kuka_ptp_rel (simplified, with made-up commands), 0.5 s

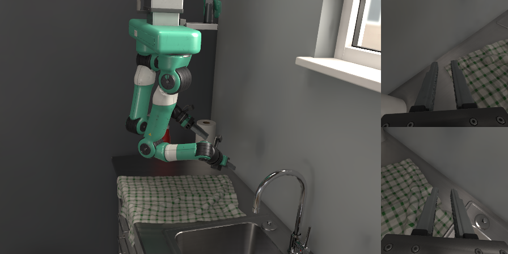R joints 46 -25 131 -125 90 -77, 267 -190 226, 70 45 -55, 59 -80 10, 22. L joints 35 -22 130 -131 81 -68, 300 187 225, 72 -41 -56, -55 -83 -10, 23. Torso joints 529. Base. Camera -428 -1568 927, 32 89 -33, 94 -32 6

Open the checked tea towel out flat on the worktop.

R: PTP_REL {A1 -12.57, A2 10.49, A3 -17.40, A4 -14.70, A5 -5.20, A6 3.24}
R: GRIP(19.3)
L: PTP_REL {A1 -19.02, A2 14.63, A3 -22.45, A4 -15.17, A5 -5.67, A6 10.09}
L: GRIP(20.0)
